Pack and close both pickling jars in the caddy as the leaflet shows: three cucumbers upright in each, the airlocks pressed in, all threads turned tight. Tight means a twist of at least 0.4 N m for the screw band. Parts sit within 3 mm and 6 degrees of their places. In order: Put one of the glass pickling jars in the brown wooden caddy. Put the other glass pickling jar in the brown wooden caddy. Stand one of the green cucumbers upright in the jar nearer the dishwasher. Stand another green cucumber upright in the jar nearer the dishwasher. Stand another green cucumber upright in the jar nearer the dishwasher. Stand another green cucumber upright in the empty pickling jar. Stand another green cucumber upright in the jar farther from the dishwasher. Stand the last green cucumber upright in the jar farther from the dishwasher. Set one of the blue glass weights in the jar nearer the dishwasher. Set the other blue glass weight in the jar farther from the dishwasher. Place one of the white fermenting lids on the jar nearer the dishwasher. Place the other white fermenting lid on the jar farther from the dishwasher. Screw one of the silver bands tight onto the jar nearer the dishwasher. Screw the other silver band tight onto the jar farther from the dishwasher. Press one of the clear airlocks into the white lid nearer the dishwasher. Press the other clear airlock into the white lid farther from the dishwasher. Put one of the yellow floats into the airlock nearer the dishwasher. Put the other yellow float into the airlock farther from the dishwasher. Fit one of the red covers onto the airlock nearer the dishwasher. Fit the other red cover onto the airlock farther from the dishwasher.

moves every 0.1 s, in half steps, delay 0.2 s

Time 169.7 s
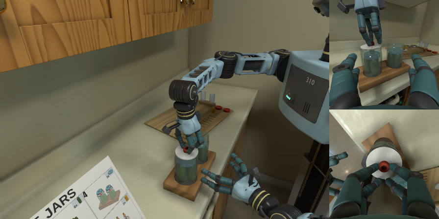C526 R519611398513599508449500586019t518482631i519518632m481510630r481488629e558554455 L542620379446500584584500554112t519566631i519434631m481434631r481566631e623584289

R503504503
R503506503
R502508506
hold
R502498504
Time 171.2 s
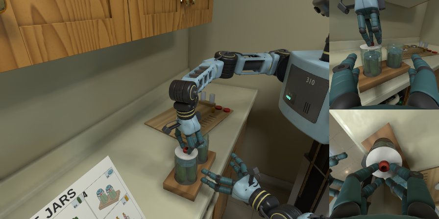C526 R519612398513599508449500586022t518481632i519519632m481511630r481489629e558554455 L542620379446500584584500554112t519566631i519434631m481434631r481566631e623584289

R503498503t500494499i500505499m500510501r500491501
Rt500497500i500503499m500509501r500492501
Ri500501500r500494501
Rt500501500m500504501r500496501
hold
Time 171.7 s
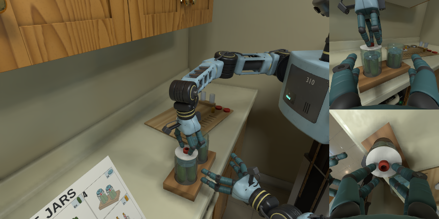C526 R519612398513599508449500586031t518476631i519524631m481522631r481479631e558554455 L542620379446500584584500554112t519566631i519434631m481434631r481566631e623584289

hold
R502482506
R503466514t500497500i500502500m500504500r500496500
R506462536
R507472564500502500500i500502500m500503500
R509486596
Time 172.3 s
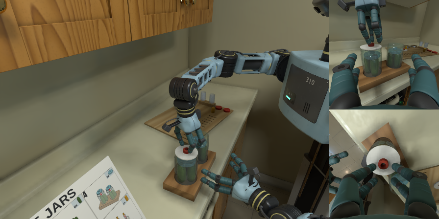C526 R519607400512599508449499586035t518474631i519525631m481526631r481475631e558552457 L542620378446500584584500554112t519566631i519434631m481434631r481566631e623584289

R509496622500504500500
R510504636499506498500
R511508643499506498500
R512512644501508497500
R512516644
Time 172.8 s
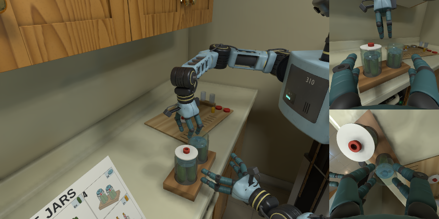C526 R520607422512599507452500588036t518474631i519526631m481526631r481474631e557550481 L542620379446500584584500554112t519566631i519434631m481434631r481566631e623584289

R512518644501508497500
R512520644501508497500
R512522644
R513524642502506499500e555504592
R513526642502506499500
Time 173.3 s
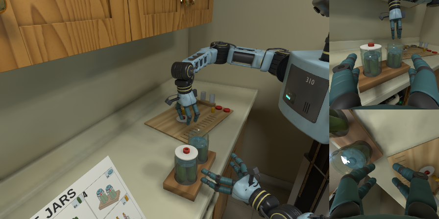C526 R522611453513599506456500590036t518474631i519526631m481526631r481474631e565552504 L542620379446500584584500554112t519566631i519434631m481434631r481566631e623584289

R512528640502508499500
R510530641501508497500
R511532638501508497500
R509536639500508500500
R510538636500508500500
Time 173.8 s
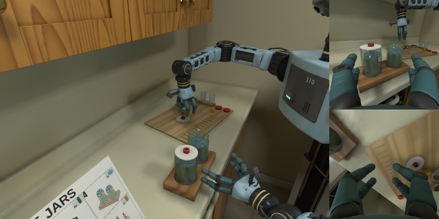C526 R524616478514599506461500592036t518474631i519526631m481526631r481474631e577554520 L542620379446500584584500554112t519566631i519434631m481434631r481566631e623584289

R512544635
R513548631502506499500
R510556619
R509562602
R507562571503502501500
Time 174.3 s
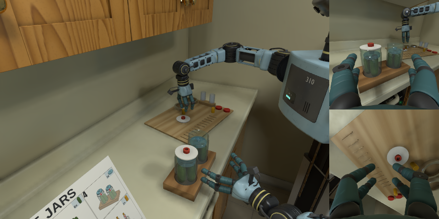C526 R526627507515599505465501594036t518474631i519526631m481526631r481474631e588558529 L542620379446500584584500554112t519566631i519434631m481434631r481566631e623584289

R505556539
R502538516
R502520504
hold
hold
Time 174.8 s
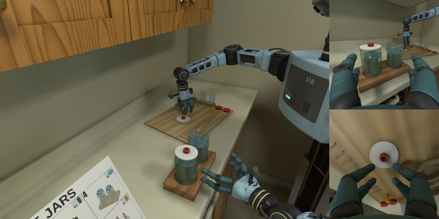C526 R526636514515599505466500594036t518474631i519526631m481526631r481474631e590561530 L542620379446500584584500554112t519566631i519434631m481434631r481566631e623584289

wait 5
R501498497
hold
hold
R501500497
hold
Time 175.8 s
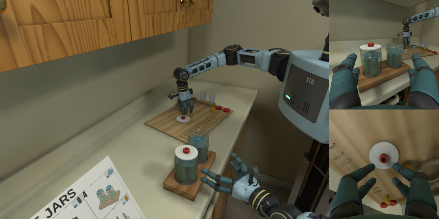C526 R526636514515599506466500594036t518474631i519526631m481526631r481474631e589562530 L542620379446500584584500554112t519566631i519434631m481434631r481566631e623584289

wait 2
R502514499
R502528499e489502494
R502540499
R501540497
R502532499
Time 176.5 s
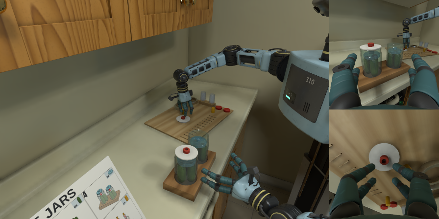C526 R526640514515599506466500594036t518474631i519526631m481526631r481474631e588562529 L542620379446500584584500554112t519566631i519434631m481434631r481566631e623584289

R502524499498498501500
hold
hold
R502500499500500500500
Rt500506500i500494500m500494500r500506500
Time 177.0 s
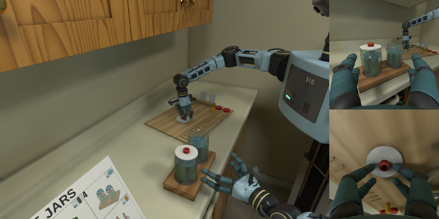C526 R525645514515599505465500594036t518474631i519526631m481526631r481474631e587563528 L542620379446500584584500554112t519566631i519434631m481434631r481566631e623584289

Rt500512500i500488500m500488500r500512500
Rt500512500i500488500m500488500r500512500
Rt500502499i500496499m500496499r500503499
Rt500503498i500492497m500495498r500505498
Rm500496498
Rt500506498i500491497m500494498r500506498
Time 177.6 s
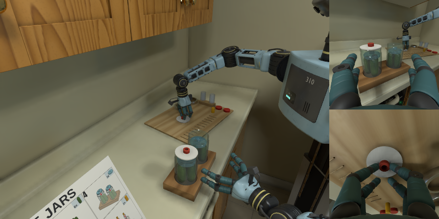C526 R525645514515599505465500594020t518482631i519518631m481515630r481484630e587563528 L542620379446500584584500554112t519566631i519434631m481434631r481566631e623584289

Rt500506499r500504499
hold
Rm500499500
hold
hold
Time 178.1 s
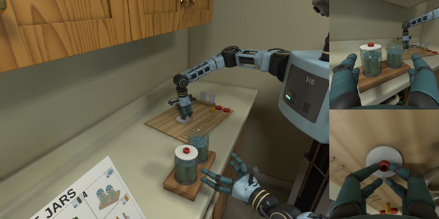C526 R525645514515599505465500594019t518482631i519518631m481510629r481490629e587563528 L542620379446500584584500554112t519566631i519434631m481434631r481566631e623584289

R503480497
R504460490
R505442465
R507436439500498500500
R511432411500496500500
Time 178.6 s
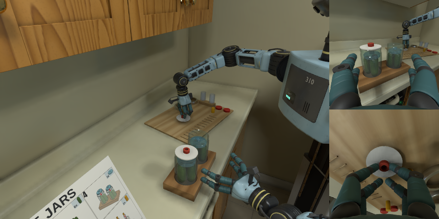C526 R526639511515599505465500594019t518483631i519518631m481510629r481490629e588562529 L542620379446500584584500554112t519566631i519434631m481434631r481566631e623584289

R512432391500494500500
R514432380500494500500
R513432374499492498500e463476472
R515434373499492498500e456476466
R514436371499492498500e450470458
